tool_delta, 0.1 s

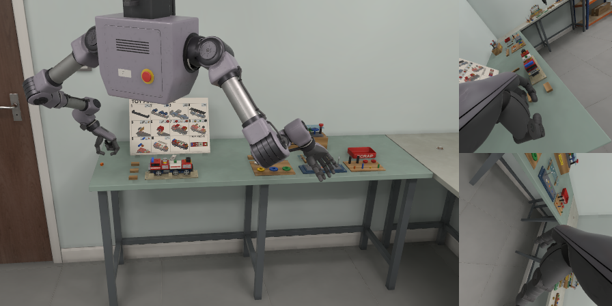R 377 742 1538, 45 76 -47, 39 30 87, 96, tips 15 -12 123, 26 105 124, 5 106 125, -16 106 122, -40 102 103. L -546 829 1902, -1 99 -14, -99 -3 -16, 12, tips 15 -27 108, 23 -65 110, 5 -44 74, -11 -40 66, -27 -37 60. Base. Camera 934, 1 39 92, 100 -2 0

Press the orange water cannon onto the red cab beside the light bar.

R500499501500500500500t500500500i500500500r500500500 L501500501500500500499t500500500i500500500m500500500r500500500l500500499 B500500520
